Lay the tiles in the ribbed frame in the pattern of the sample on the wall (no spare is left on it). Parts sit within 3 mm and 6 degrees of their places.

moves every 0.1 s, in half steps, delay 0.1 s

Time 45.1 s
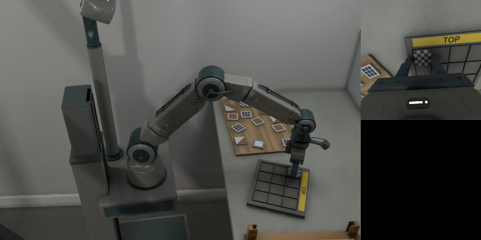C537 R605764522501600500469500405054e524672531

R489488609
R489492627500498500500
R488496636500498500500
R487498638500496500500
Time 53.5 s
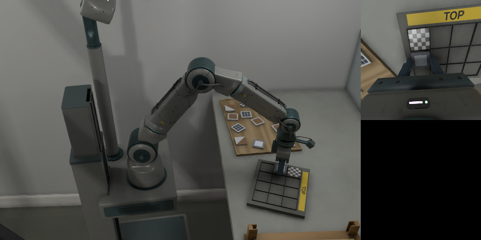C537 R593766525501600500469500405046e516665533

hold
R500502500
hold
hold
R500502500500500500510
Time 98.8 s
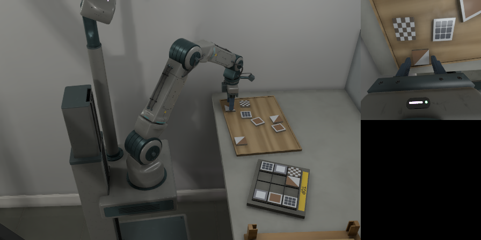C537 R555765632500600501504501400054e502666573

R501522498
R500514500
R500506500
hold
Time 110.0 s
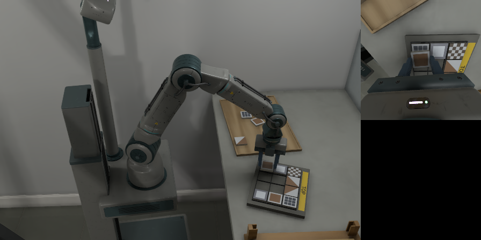C537 R579762523500600499597500474046e504658526

R488502467498508499500
R495502485500504500500
hold
hold
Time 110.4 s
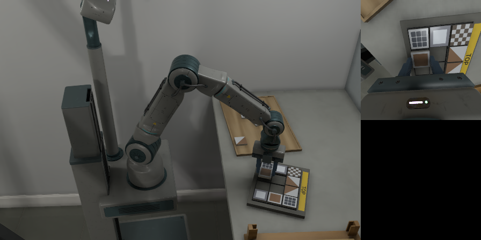C537 R577762516500600499595499469046e502658524

hold
hold
hold
R500506500
R500514500
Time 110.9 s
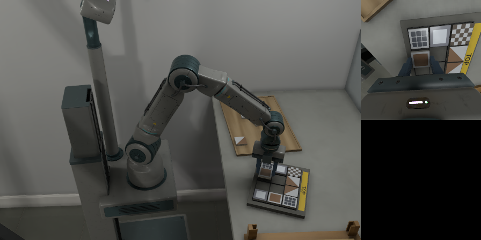C537 R577762516500600499595499469046e502658524

R500518500
R500518500
R500512500
R500508500
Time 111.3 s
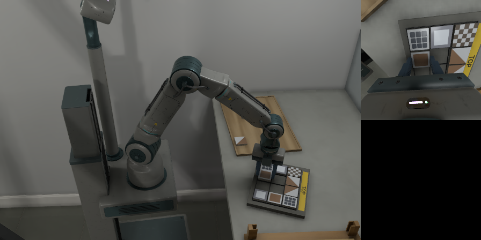C537 R577766516500600499595499469046e504658524

hold
hold
hold
R500502500500500500510
R500502500500500500508
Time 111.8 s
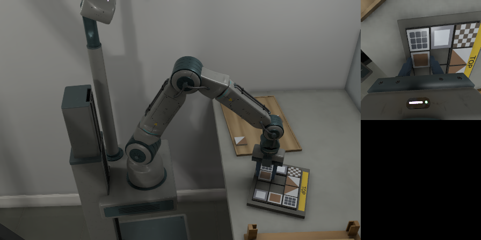C537 R577766516500600499595499469046e504659524

hold
hold
R500496500
R500490500
R500482504
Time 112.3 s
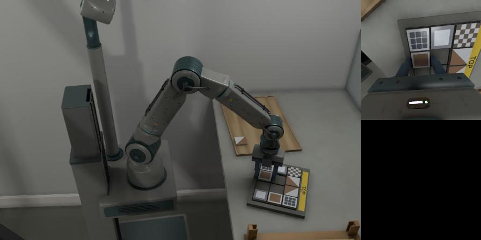C537 R577767516500600499595499469054e504659524

R499478513
R499480539500498500500
R501484571500494500500
R499490600500492500500
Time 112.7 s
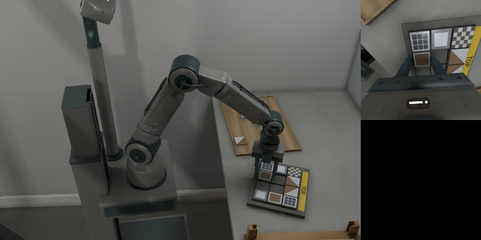C537 R577763519501600499595499469054e502657525

R498494617500490500500
R499496624500490500500
R497498626500490500500
R497500626500490500500
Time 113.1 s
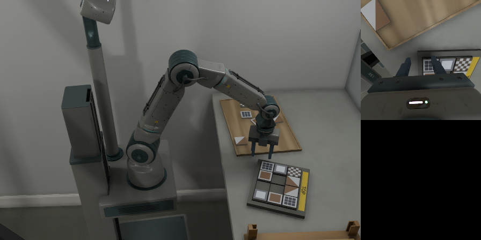C537 R576761542501600499597499475054e501657532

R499500627500490500500
R499500627502490501500
R500500625502490501500
R499500624500490500500
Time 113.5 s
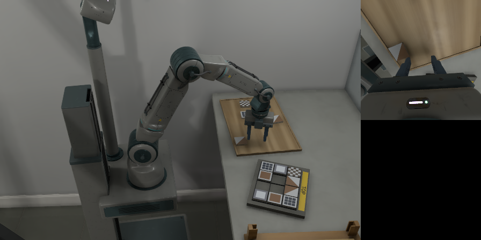C537 R575761568500600499598499482054e504658540

R499502627500490500500
R499502627501490498500
R500500625503490499500
R499502627502490501500
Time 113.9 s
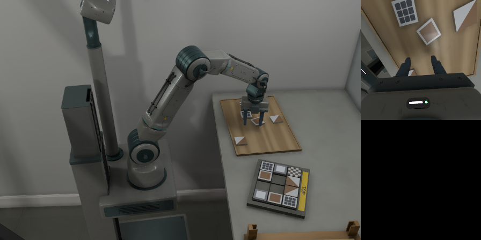C537 R575761593500600499599499489054e510662550

R499506627500492500500
R497512626500492500500
R497514623501490498500
R500514610501490498500
